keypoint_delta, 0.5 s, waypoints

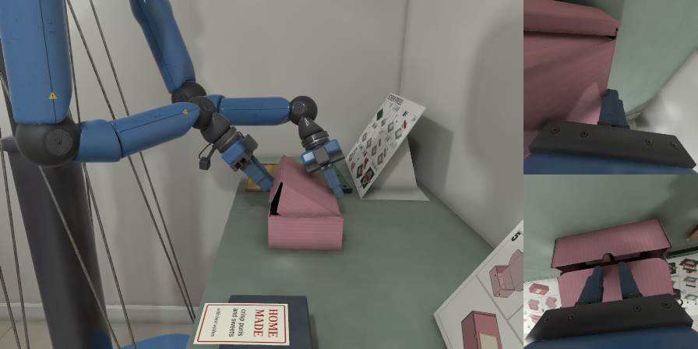R 8 289 838, 67 74 -6, 8 0 100, 30. L 183 320 840, 37 84 -40, 90 -43 -7, 0. Base. Camera 401, 0 31 95, 100 1 0

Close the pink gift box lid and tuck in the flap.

R511500493468525499468525508 L467521503557451494565462494 B500500500
